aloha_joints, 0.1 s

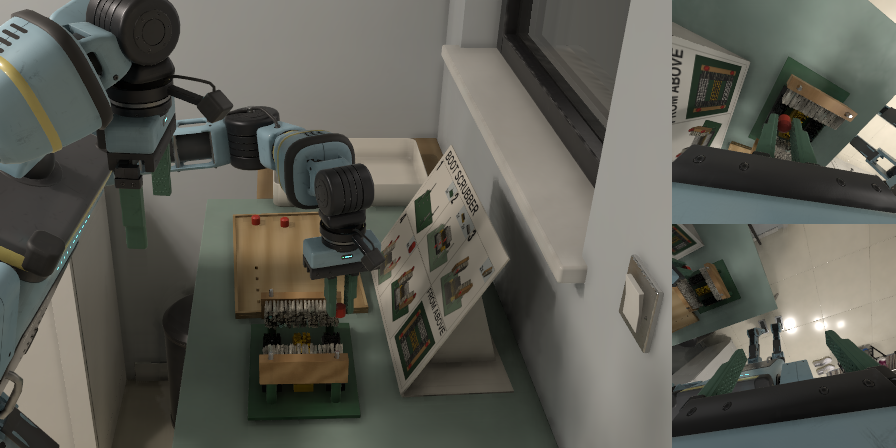R joints 15 142 56 92 -34 111 -135, 352 -251 496, 0 0 -100, 0 -100 0, 110. L joints 122 16 -85 78 93 -97 -6, 558 56 165, 0 0 -100, -93 -36 0, 18. Torso joints 395. Base. Camera 580 -1086 960, -2 87 -49, 100 4 3
[2.133, 0.273, -1.484, 1.366, 1.624, -1.697, -0.102, 0.16, 0.260, 2.477, 0.971, 1.598, -0.592, 1.929, -2.350, 1.00, 0.395, 0.000, 0.000, 0.000]

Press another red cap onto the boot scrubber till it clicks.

[2.124, 0.173, -1.480, 1.287, 1.606, -1.689, -0.083, 0.08, 0.260, 2.478, 0.972, 1.599, -0.591, 1.928, -2.349, 1.00, 0.395, 0.000, 0.000, 0.000]
